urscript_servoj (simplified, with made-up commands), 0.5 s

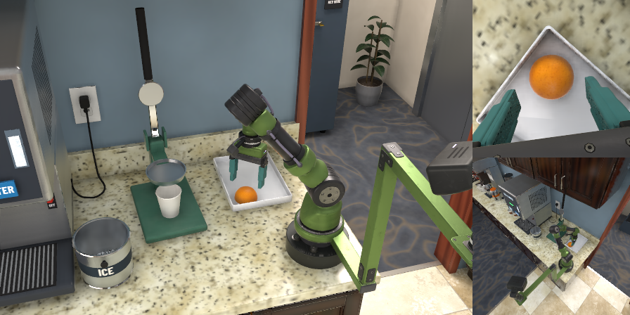R joints 3 39 -80 131 32 72 -6, 126 -258 69, 9 11 -99, 77 -64 0, 81. Camera 490 976 1040, -21 -79 -57, -97 26 0
servoj([0.0453, 0.6788, -1.3932, 2.2818, 0.5606, 1.2628, -0.1075])
rq_move(35)

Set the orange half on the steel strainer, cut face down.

servoj([0.1469, 0.7502, -1.2485, 2.3161, 0.7289, 1.1675, -0.1786])
rq_move(45)
